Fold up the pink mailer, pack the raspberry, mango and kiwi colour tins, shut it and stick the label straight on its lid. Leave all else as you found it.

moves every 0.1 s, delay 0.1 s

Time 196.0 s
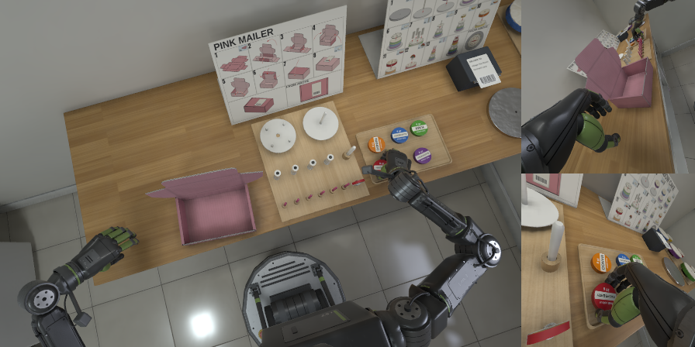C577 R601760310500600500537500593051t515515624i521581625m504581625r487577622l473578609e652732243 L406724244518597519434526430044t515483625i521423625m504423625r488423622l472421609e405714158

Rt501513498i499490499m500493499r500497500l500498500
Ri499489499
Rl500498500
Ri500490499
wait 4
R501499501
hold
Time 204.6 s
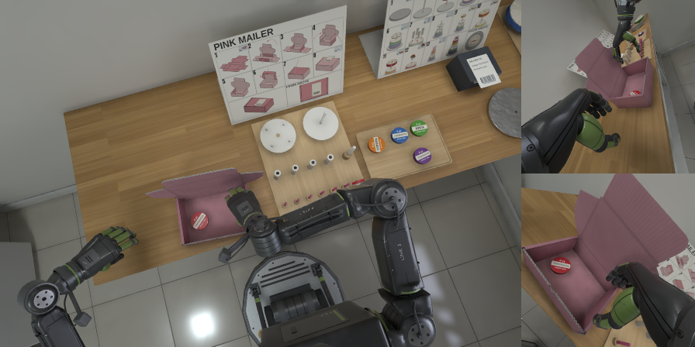C577 R487733271500600501447499585071t515504624i521590625m504590625r487590621l473590609e571690274 L406724244518597519434526430044t515483625i521423625m504423625r488423622l472421609e405714158

R553497507499502499500t500499500r501501500l500502499
R552497509499502499500e548501500
R551498511500503499500e549501497
R550498514500503499500e549504494
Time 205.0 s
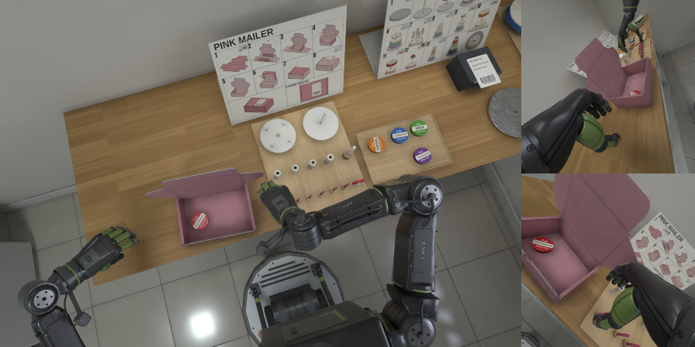C577 R512732276500600500450500587072t515503624i521590625m504590625r488591621l473589609e599691276 L406724244518597519434526430044t515483625i521423625m504423625r488423622l472421609e405714158

R549498516500503499500l499504499e549507491
R549498519500503500500e548509487
R548498520500503500500e547509484
R548499520500504500500
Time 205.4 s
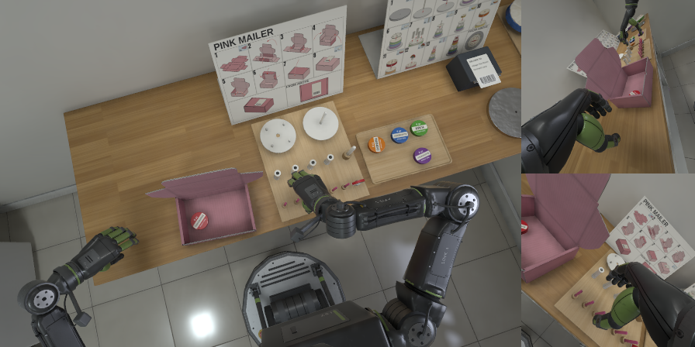C577 R531731283500600500454500589072t515503624i521590625m504590625r488591621l473592608e615694272 L406724244518597519434526430044t515483625i521423625m504423625r488423622l472421609e405714158

R548499520500504499500
R548499521500504499500
R548498522500503500500
R548498521500503500500
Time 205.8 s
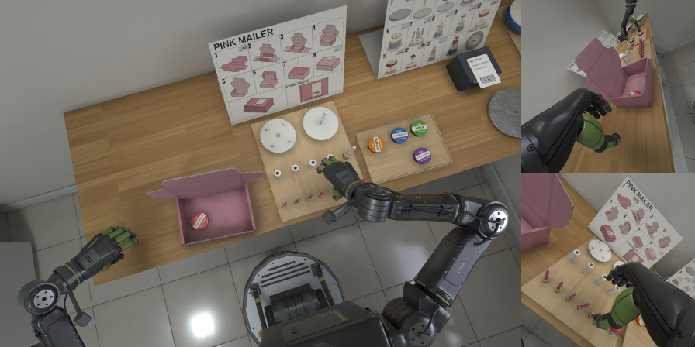C577 R554731294500600500459500591072t515503624i521590625m504590625r488591621l473592608e638700261 L406724244518597519434526430044t515483625i521423625m504423625r488423622l472421609e405714158

R549499521500504500500
R548499521501504500500
R548498521501504500500
R547499521500503500500e519504476
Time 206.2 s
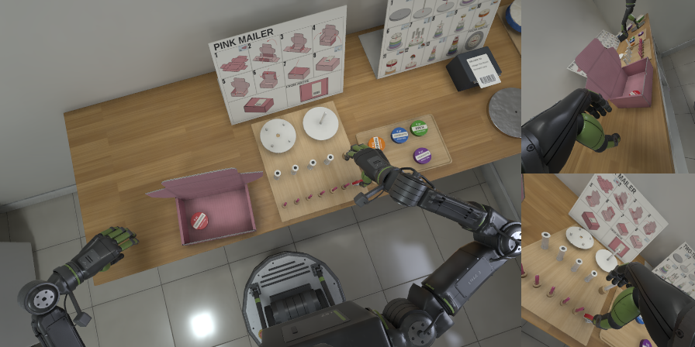C577 R572731302500600500464500593072t515503624i521590625m504590625r488591621l473592608e648704252 L406724244518597519434526430044t515483625i521423625m504423625r488423622l472421609e405714158

R545501522500503499500
R540506524500504499500
R533513526500504500500
R524522530501503500500
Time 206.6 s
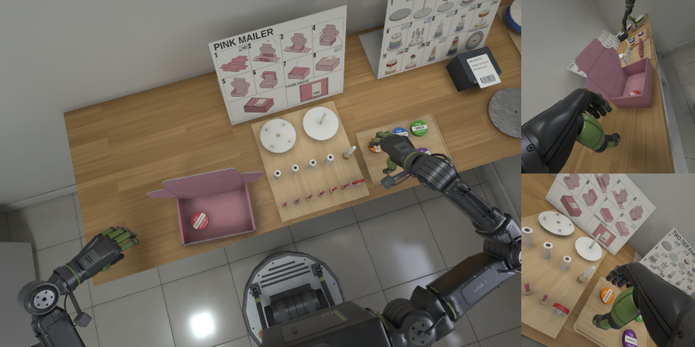C577 R591733312500600500468501595072t515503624i521590625m504590625r488591621l473592608e655706244 L406724244518597519434526430044t515483625i521423625m504423625r488423622l472421609e405714158

R516528533501503500500
R511533534500503500500
R508533532500503500500
R504520520
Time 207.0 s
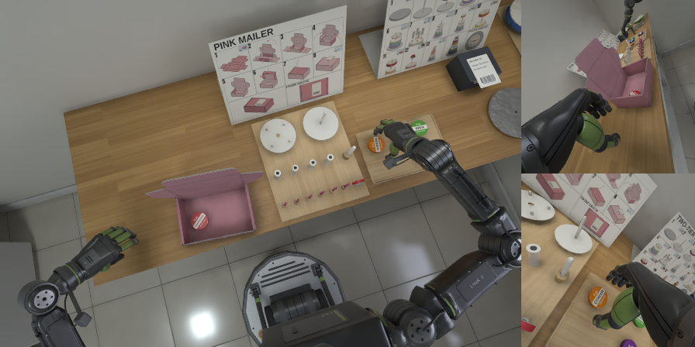C577 R598748328500600499473501596072t515503624i521590625m504590625r488591621l473592608e652709247 L406724244518597519434526430044t515483625i521423625m504423625r488423622l472421609e405714158

R501506506501501500500
hold
R500499498
hold
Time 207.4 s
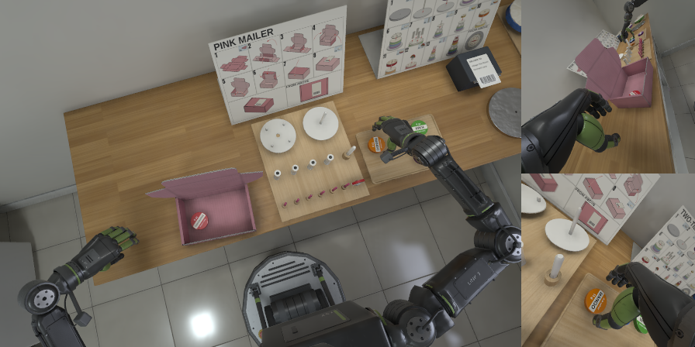C577 R598749330500600500474500596072t515503624i521590625m504590625r488591621l473592608e652710248 L406724244518597519434526430044t515483625i521423625m504423625r488423622l472421609e405714158

hold
hold
R499499499
hold
hold
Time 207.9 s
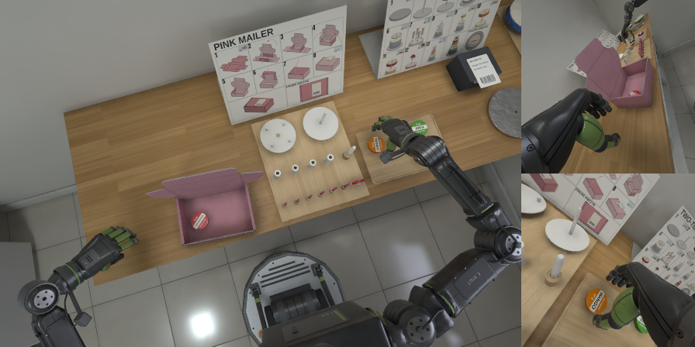C577 R598749330500600500474500597072t515503624i521590625m504590625r488591621l473592608e652710248 L406724244518597519434526430044t515483625i521423625m504423625r488423622l472421609e405714158

hold
R500511499
R500523499
R500525499
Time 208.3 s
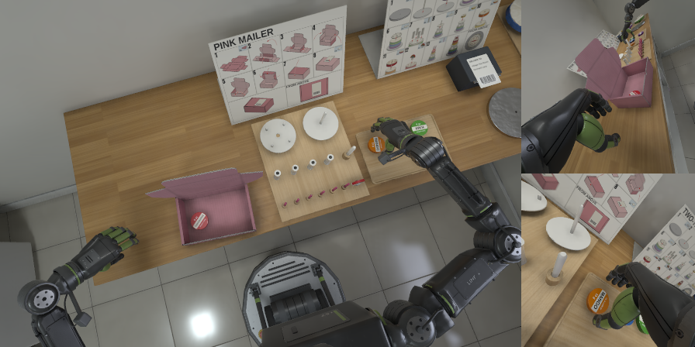C577 R597753330500600500474500596072t515503624i521590625m504590625r488591621l473592608e652710248 L406724244518597519434526430044t515483625i521423625m504423625r488423622l472421609e405714158

R501521499
R501512499
hold
hold
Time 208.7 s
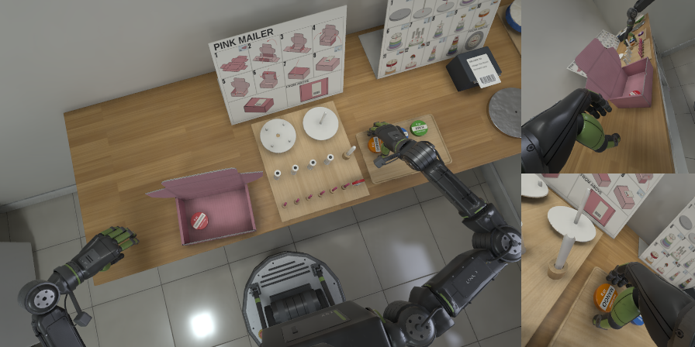C577 R598760330500600500474500597072t515503624i521590625m504590625r488591621l473592608e652712247 L406724244518597519434526430044t515483625i521423625m504423625r488423622l472421609e405714158

Rt500506500i500494500m500494500r500493500l500495501
Rt500512500i500488500m500488500r500487500l500488501
Rt500512500i500488500m500488500r500488500l500488500
Rt500511500i500488500m500488500r500489500
Rt500501500i499500500m500501500r500497500
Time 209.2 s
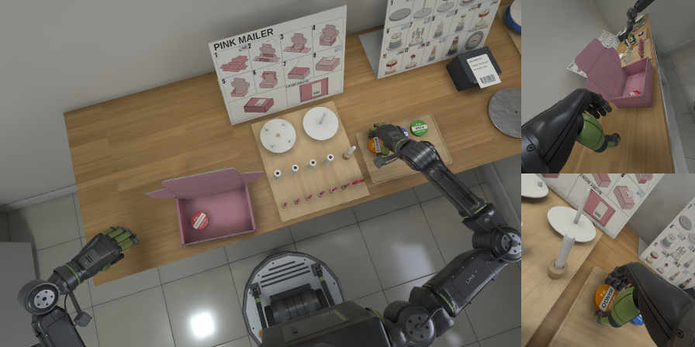C577 R598760330500600500474500597051t515513624i521579625m503580625r488578621l473579609e652712247 L406724244518597519434526430044t515483625i521423625m504423625r488423622l472421609e405714158

Rt500506500i499500500m501501500
R500500499t501513498i500498499m501499499
Ri500495499m500496499
Rt500514498i500491499m500492499r500496500l500496500
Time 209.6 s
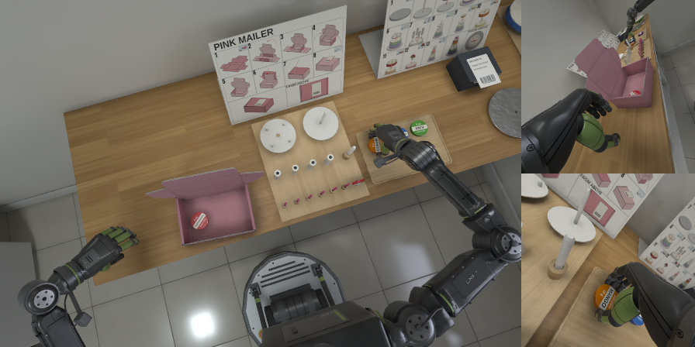C577 R597760330500600500474500597050t515515624i521579625m504581626r488576621l473578609e652712247 L406724244518597519434526430044t515483625i521423625m504423625r488423622l472421609e405714158

Ri500490499
hold
hold
R501478499e500492500 Le499500500
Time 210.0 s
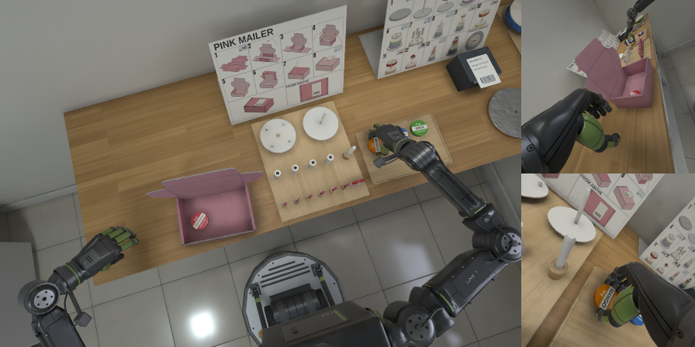C577 R597760330500600500474500597049t515515624i521578625m504580626r488573621l473575609e652712247 L406724244518597519434526430044t515483625i521423625m504423625r488423622l472421609e405714158

R501457498e499487501
R499449492500499500500
R496454483500498500500
R494459474500496500500
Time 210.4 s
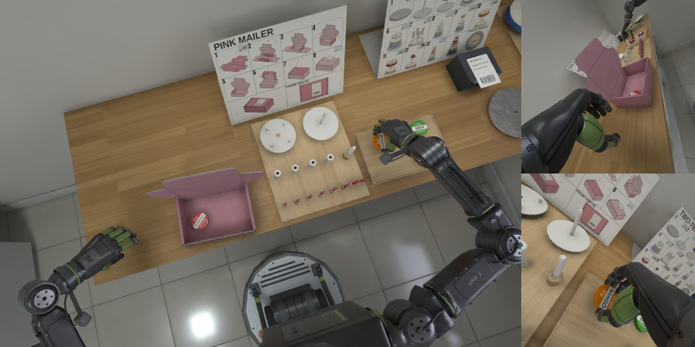C577 R597744328500600500473500596049t515515624i521577625m504580626r488573621l473575609e653708247 L406724244518597519434526430044t515483625i521423625m504423625r488423622l472421609e405714157

R491464467500495500500
R485471466500495500500
R479478468499496500500
R470486472499496500500
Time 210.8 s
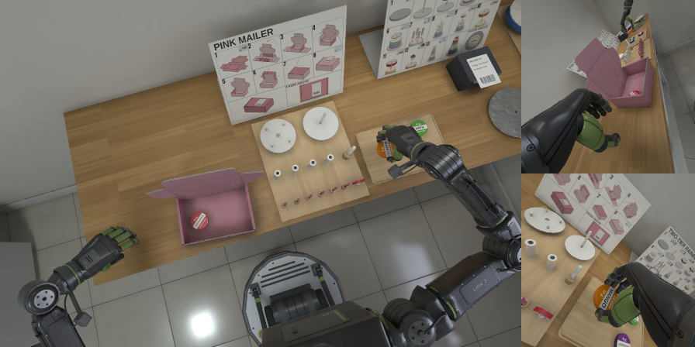C577 R591730314500600501466499594049t515515624i521577625m504580626r488573621l473575609e654705244 L406724244518597519434526430044t515483625i521423625m504423625r488423622l472421609e405714157

R462493476499496500500
R456498478500496500500e487492517
R455501479500497500500e483490520
R454501479499497500500e479489523
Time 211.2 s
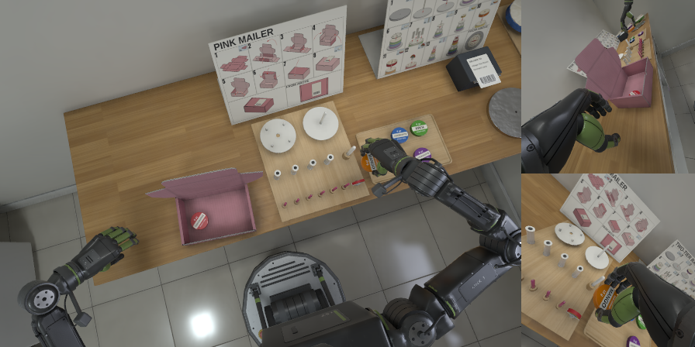C577 R577727305500600501462500592049t515515624i521577625m504580626r488573621l473575609e651703249 L406724244518597519434526430044t515483625i521423625m504423625r488423622l472421609e405714157

R454501480499497500500
R453502480500497501500
R454502479500496501500
R454501479500496501500
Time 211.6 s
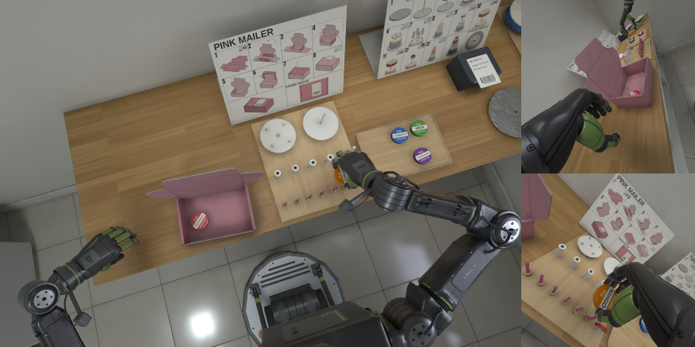C577 R553728295500600500457500590049t515515624i521577625m504580626r488573621l473575609e636698262 L406724244518597519434526430044t515483625i521423625m504423625r488423622l472421609e405714157

R455501479499497500500
R455502480499497500500e459488521
R454502480500497501500e457488518
R454501480500497501500e454488515
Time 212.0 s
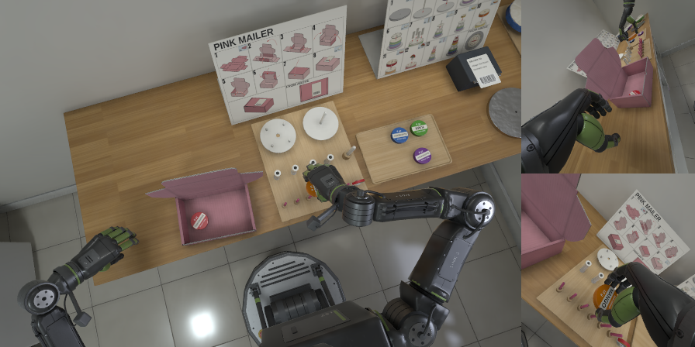C577 R533729286501600500453501588049t515515624i521577625m504580626r488573621l473575609e618693271 L406724244518597519434526430044t515483625i521423625m504423625r488423622l472421609e405714157

R455501480500497500500e452491513
R454502482500497501500e452495511
R453504485500497501500e451497508
R453505487500497500500e450497504
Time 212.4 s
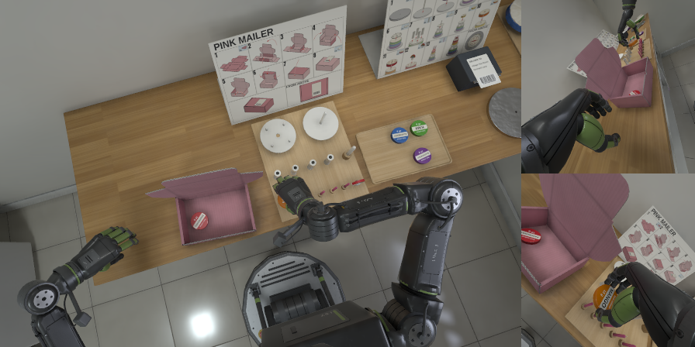C577 R512730278500600500449500586049t515515624i521577625m504580626r488573621l473575609e596690276 L406724244518597519434526430044t515483625i521423625m504423625r488423622l472421609e405714157

R453505488500497500500e450498501
R452505490500497501500e451500498
R452506492
R452507493500498501500
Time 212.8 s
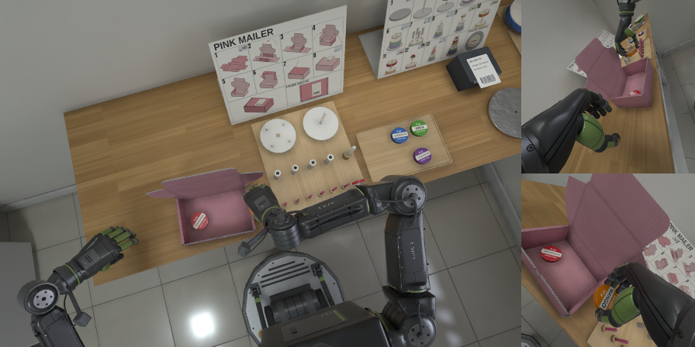C577 R490733273501600499445501584049t515515624i521577625m504580626r488573621l473575609e575690275 L406724244518597519434526430044t515483625i521423625m504423625r488423622l472421609e405714157

R452507493
R451507493501498501500
R455506494501498501500
R474503496e475501489
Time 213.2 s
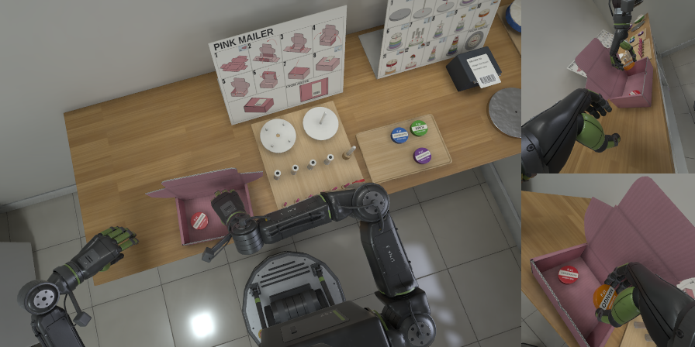C577 R471736271501600500443501582049t515515624i521577625m504580626r488573621l473575609e559693271 L406724244518597519434526430044t515483625i521423625m504423625r488423622l472421609e405714157

R493500498500499501500
hold
hold
hold
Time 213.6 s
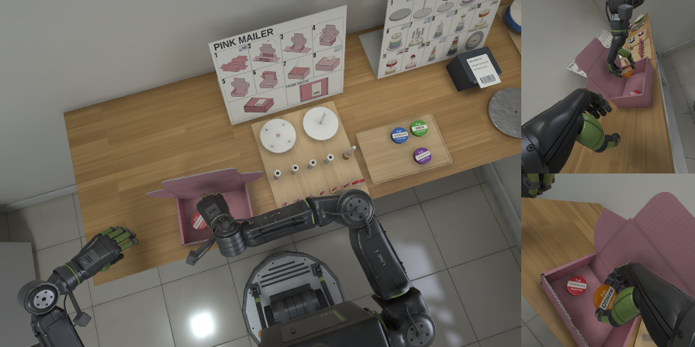C577 R464737270500600500442500582049t515515624i521577625m504580626r488573621l473575609e553693268 L406724244518597519434526430044t515483625i521423625m504423625r488423622l472421609e405714157

hold
R501514500
R502529500
R502535499
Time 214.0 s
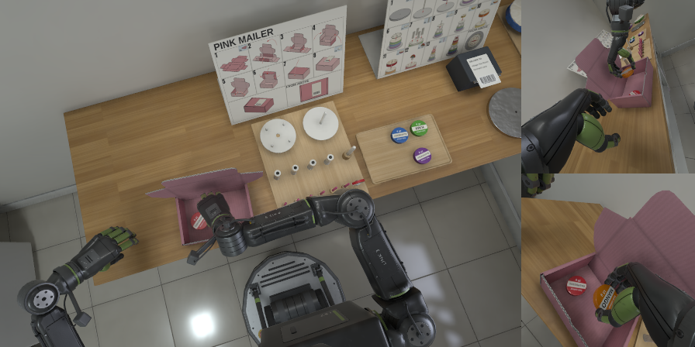C577 R464742270500600500442500582049t515515624i521577625m504580626r488573621l473575609e553697269 L406724244518597519434526430044t515483625i521423625m504423625r488423622l472421609e405714157

R502533499
R502529499
R502523500
R501518500e496519500
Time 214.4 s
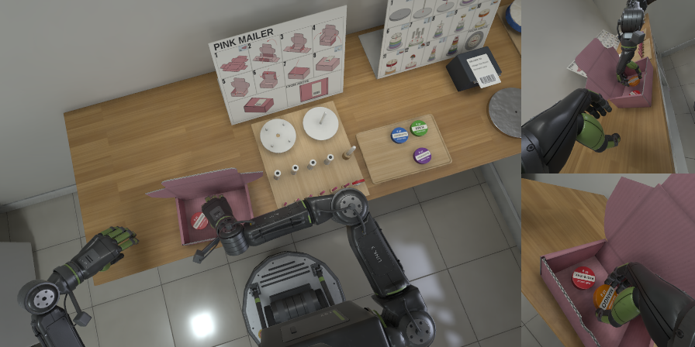C577 R464756270500600500442500581049t515515624i521577625m504580626r488573621l473575609e553704270 L406724244518597519434526430044t515483625i521423625m504423625r488423622l472421609e405714157

R501513499t500511499i500495500m500495499r500499500e498516500
R501507499t500504500i500498500m500498500e497508499
Rt500499500i500501500m500501500r500501500l500501500e497504499
Rt500497500i500503500m500504500r500504500l500504500
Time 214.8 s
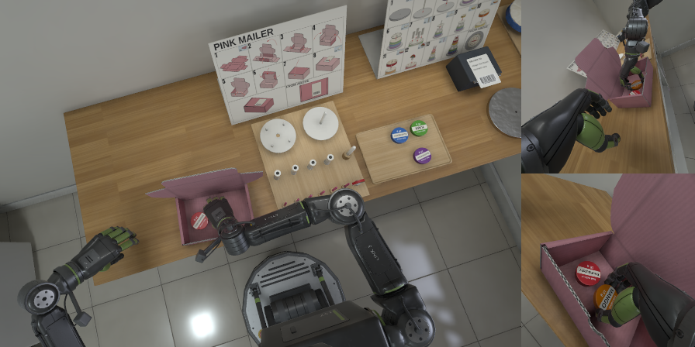C577 R464761270500600500442500581050t515513625i521578625m504580626r488573621l473575609e553709271 L406724244518597519434526430044t515483625i521423625m504423625r488423622l472421609e405714158

Rt500495500i500505500m500505500r500506500l500506500
Rt500491500i500510500m500509500r500515500l500515500
Rt500493500i500508500m500505500r500512500l500512500
Rt500497500
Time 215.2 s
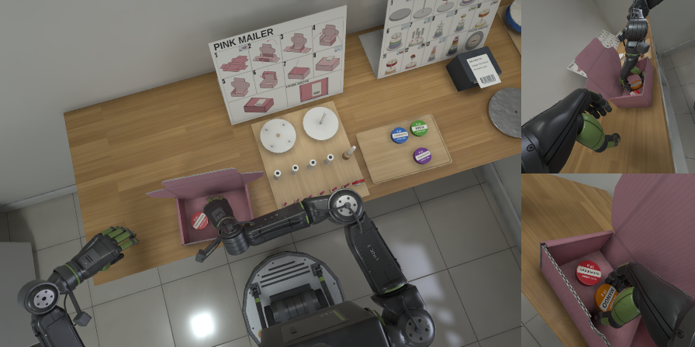C577 R464761270500600500442500581066t515506625i522586626m504588626r488584622l473588609e553709271 L406724244518597519434526430044t515483625i521423625m504423625r488423622l472421609e405714157

hold
hold
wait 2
R503498500
hold
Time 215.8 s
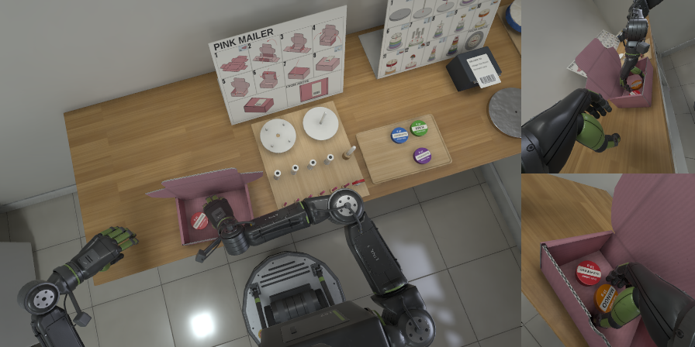C577 R464761270500600500442500581069t515505625i522589625m504589626r488588621l473590609e553709271 L406724244518597519434526430044t515483625i521423625m504423625r488423622l472421609e405714157

hold
hold
R501476499
R501454499
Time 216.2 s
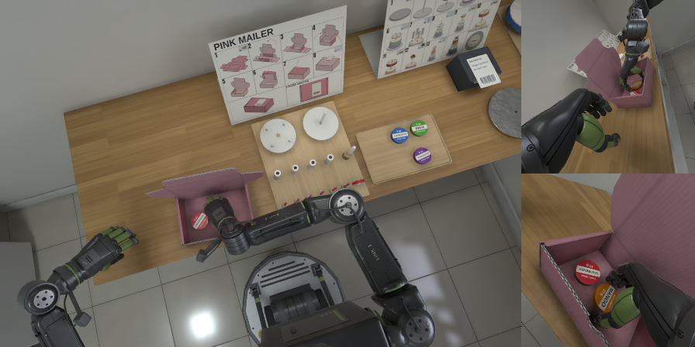C577 R464760270500600500442501581069t515505625i522589625m504589626r488588621l473590609e554709271 L406724244518597519434526430044t515483625i521423625m504423625r488423622l472421609e405714157

R503446499e498470496
R507450500501501500500r500501500l500501500e503466496
R521463501500503500500e514473501
R536476503500505500500t500499500m500501500r500501500e526483507
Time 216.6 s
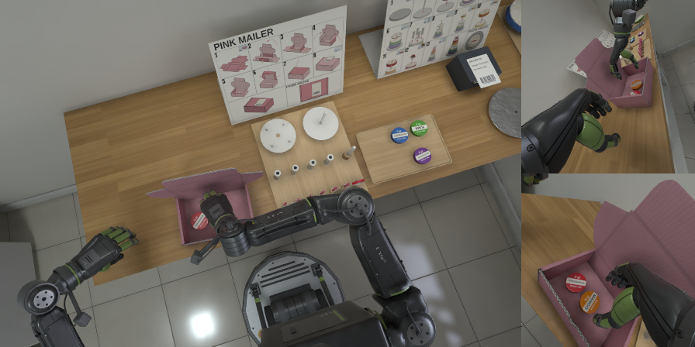C577 R466738270500600501443499582069t515505625i522589625m504589626r488589621l473590609e555697270 L406724244518597519434526430044t515483625i521423625m504423625r488423622l472421609e405714157

R547487504500507500500r500501500e534491510
R553492504500507499500t500499500i499501500r500501500l499502499e539494510
R554493504500507499500r500501500
R554493505500508500500t500499500i500502500m500501500r500501500
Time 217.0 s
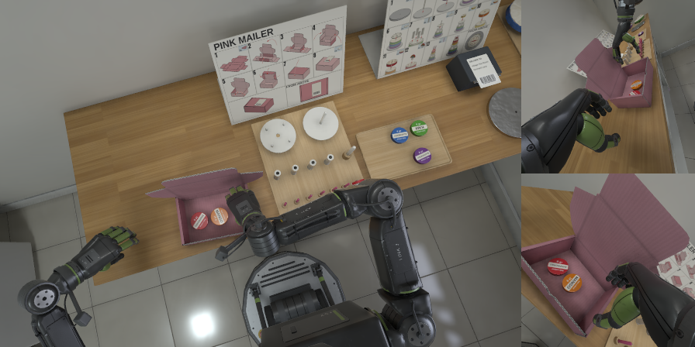C577 R487733272500600501452500587070t515504625i521589625m504590626r488590621l473590609e570691274 L406724244518597519434526430044t515483625i521423625m504423625r488423622l472421609e405714158

R553494506500508500500i500501500
R553495508499508499500t500499500i500501500r500501500l499504499
R553495512499509499500e544498498
R552496515500509499500e545500496
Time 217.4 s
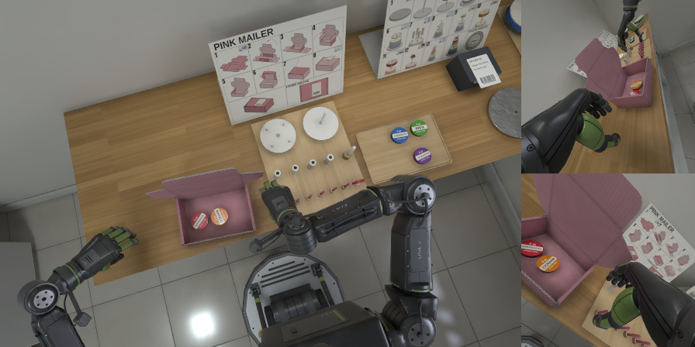C577 R509731275500600500463500593072t515503625i521590626m504590626r488591621l473590609e589691276 L406724244518597519434526430044t515483625i521423625m504423625r488423622l472421609e405714157

R551497517500510499500e544503494
R550498519500510500500e544505491
R550497522500510500500e543506488
R549497522500511499500e540507487
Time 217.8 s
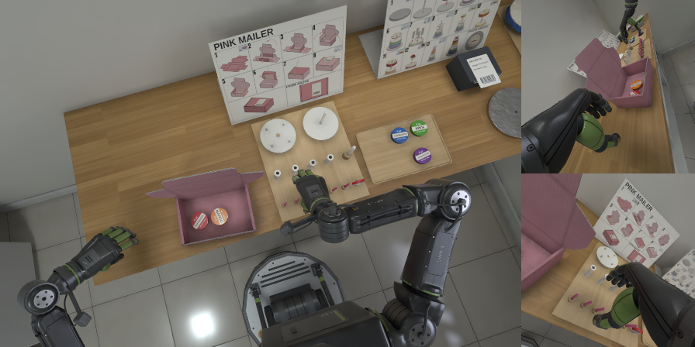C577 R531729284499600500477500597072t515503625i521591626m504590626r488591621l472592608e610692274 L406724244518597519434526430044t515483625i521423625m504423625r488423622l472421609e405714157

R549497523500511499500e538506484
R549498523500510500500e538506481
R549498522500510500500
R549497522500511500500
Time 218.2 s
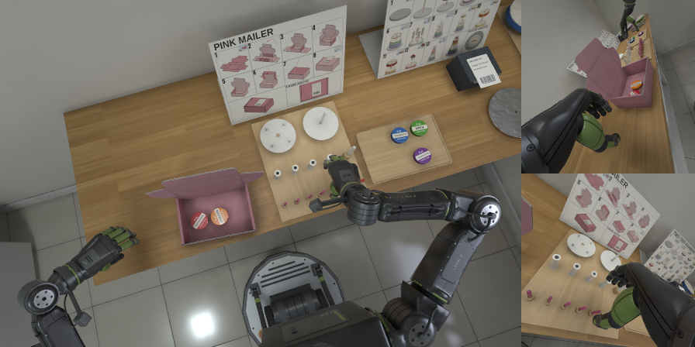C577 R555729295500600500495500600072t515503625i521591626m504590626r488591621l472592608e632696265 L406724244518597519434526430044t515483625i521423625m504423625r488423622l472421609e405714158

R549497523500511499500
R549497522501510499500
R549498522501511500500
R549498523500511500500
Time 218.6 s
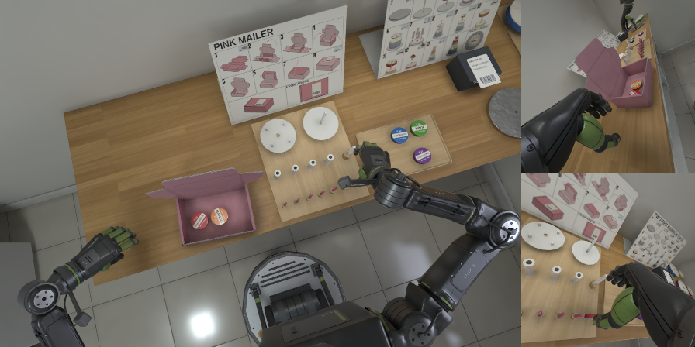C577 R576728305500600500511500599072t515503625i521591626m504590626r488591621l472592608e644701256 L406724244518597519434526430044t515483625i521423625m504423625r488423622l472421609e405714157

R549498523500510500500e517504482
R548498522501510500500e515503483
R547500523501511500500e511503487
R545504524500510499500
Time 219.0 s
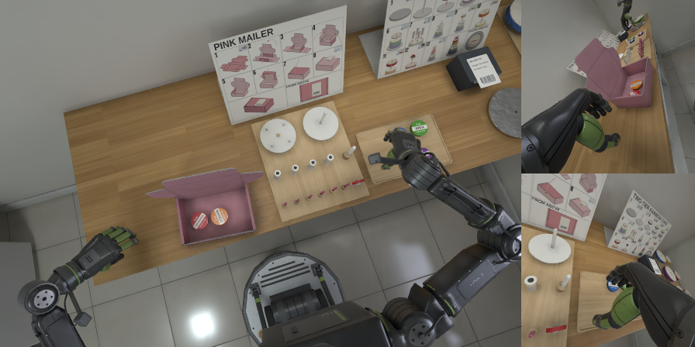C577 R597728316499600500527500596072t515503625i521591626m504590626r488591621l472592608e650702249 L406724244518597519434526430044t515483625i521423625m504423625r488423622l472421609e405714158

R544510526500509499500
R541515527501509500500
R538519527501509500500
R537523528501508500500
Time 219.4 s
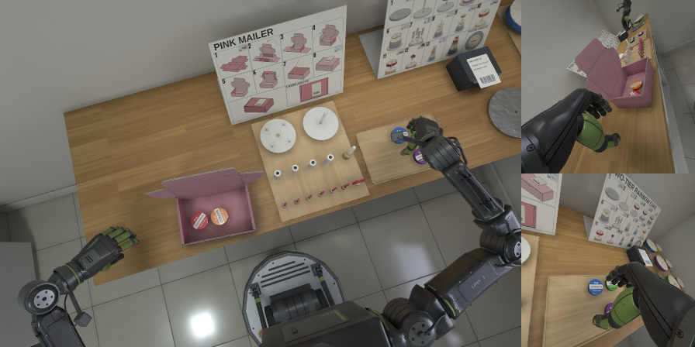C577 R615734328500600500540500592072t515503625i521591626m504590626r488591621l472592608e652705247 L406724244518597519434526430044t515483625i521423625m504423625r488423622l472421609e405714157

R536525530500508500500
R535525530500508500500
R534526529501508500500
R533524527501508499500
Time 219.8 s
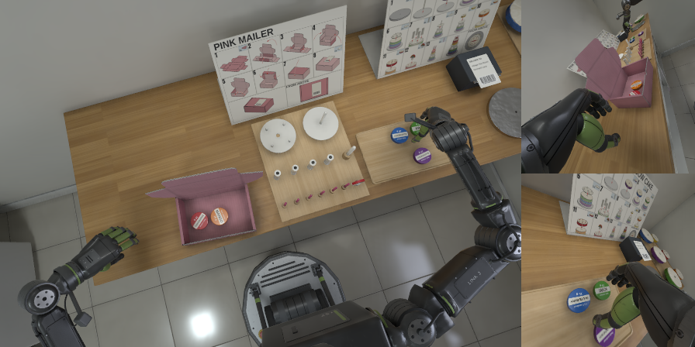C577 R629744339500600499549501587072t515503625i521591626m504590626r488591621l472592608e651707249 L406724244518597519434526430044t515483625i521423625m504423625r488423622l472421609e405714157

R520514517e493501508
R505504505e498498502
hold
R499498499
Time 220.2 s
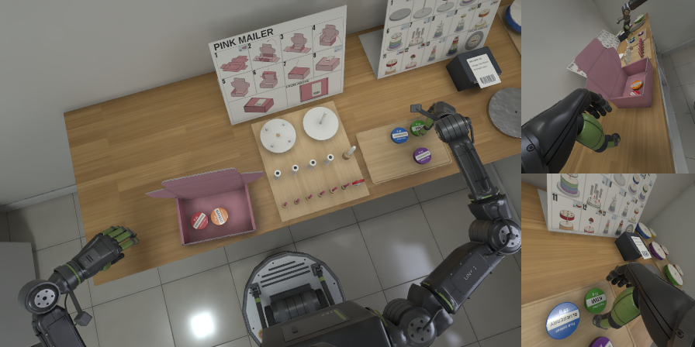C577 R637750345501600499554500584072t515503625i521591625m504590626r488591621l472592608e648708252 L406724244518597519434526430044t515483625i521423625m504423625r488423622l472421609e405714158

hold
R500501500
R500511498
R501521497
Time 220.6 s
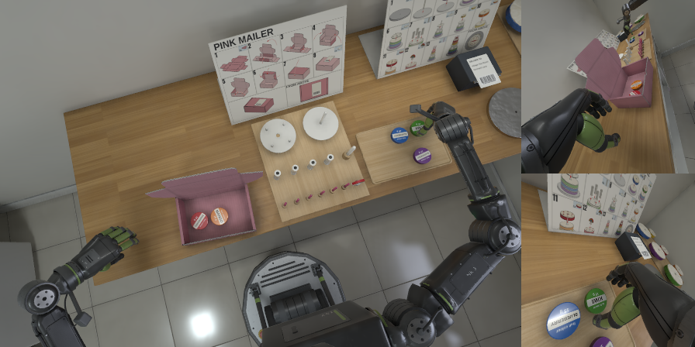C577 R636751345501600500554500584072t515503625i521591625m504590626r488591621l472592608e648709252 L406724244518597519434526430044t515483625i521423625m504423625r488423622l472421609e405714158

R501524498
R501521499
R500512499
hold
